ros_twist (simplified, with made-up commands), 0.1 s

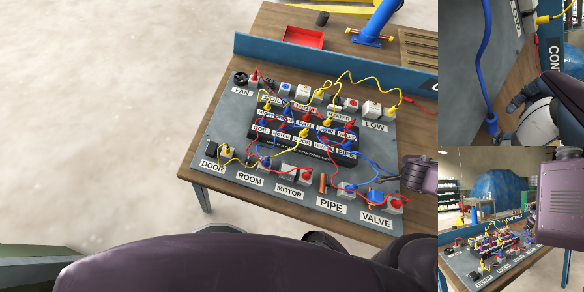R 315 -577 37, -23 -53 -82, 92 -40 0, 17, tips 13 19 105, 13 60 106, 6 37 62, -8 34 56, -18 33 50. Base. Head 0 62. Camera 114 -4 614, 47 0 -88, 0 -100 0

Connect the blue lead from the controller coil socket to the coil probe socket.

twist: {linear: {x: -0.007, y: -0.008, z: -0.062}, angular: {x: 0.00, y: 0.00, z: 0.00}}
gripper: {position: 0.017}
thumb: {thumb_x: 0.000, thumb_y: 0.000, thumb_z: 0.000}
index: {index_x: 0.000, index_y: 0.000, index_z: 0.000}
middle: {middle_x: 0.000, middle_y: 0.000, middle_z: 0.000}
ring: {ring_x: 0.000, ring_y: 0.000, ring_z: 0.000}
little: {little_x: 0.000, little_y: 0.000, little_z: 0.000}
cmd_vel: {linear: {x: 0.000, y: 0.000}, angular: {z: 0.00}}
head: {pan: 0.00, tilt: 0.00}
